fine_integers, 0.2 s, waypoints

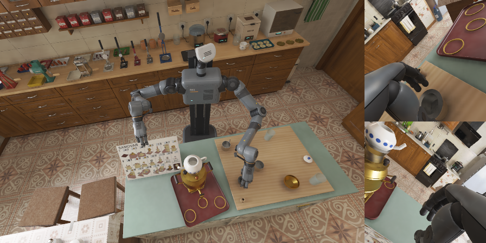R 503 -372 344, 18 3 -98, 97 17 18, 28, tips 17 25 123, 26 69 125, 6 69 124, -13 40 66. L 664 250 69, 0 0 -100, -99 14 0, 68, tips 17 -5 124, 27 -89 125, 6 -89 124, -13 -40 67. Base. Camera 1034 -65 1238, -60 -7 -80, -1 100 -8
50342,-37221,34354,19373,23117,2135,2786,1671,2481,12329,2557,6944,12467,560,6891,12417,-1309,4003,6649,66420,25030,6934,20537,-23735,39,6770,1686,-479,12387,2740,-8886,12487,560,-8911,12444,-1311,-4032,6665,0,0,0

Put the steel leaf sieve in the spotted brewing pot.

50364,-37209,34351,19373,23119,2133,2767,1682,2490,12330,2553,6864,12428,560,6908,12424,-1321,4005,6575,66515,24966,4518,20553,-23742,66,6819,1696,-467,12386,2735,-8890,12439,560,-8887,12446,-1313,-4000,6690,0,1,-3
